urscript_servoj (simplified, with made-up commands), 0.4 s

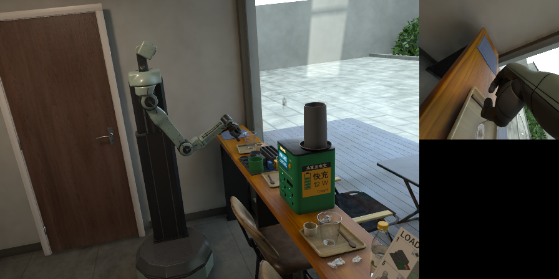R joints -96 23 97 34 -82 -75, -106 614 65, -3 46 -89, -98 16 12, 7, tips 22 37 128, 24 74 130, 8 53 89, -14 49 79. Torso joints 672. Base. Camera 2286 30 881, -94 14 -31, 18 98 -11
servoj([-1.6791, 0.3985, 1.6918, 0.6019, -1.4261, -1.3128])
rq_move(240)
set_thumb([0.022, 0.037, 0.128])
set_index([0.024, 0.074, 0.130])
set_middle([0.008, 0.053, 0.089])
set_ring([-0.014, 0.049, 0.079])
set_torso([0.672])
set_base([0.000, 0.000, 0.0000])

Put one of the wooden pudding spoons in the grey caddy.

servoj([-1.6792, 0.4011, 1.6123, 0.6246, -1.3714, -1.3726])
rq_move(239)
set_thumb([0.022, 0.038, 0.128])
set_middle([0.007, 0.053, 0.090])
set_base([0.000, 0.000, 0.0001])
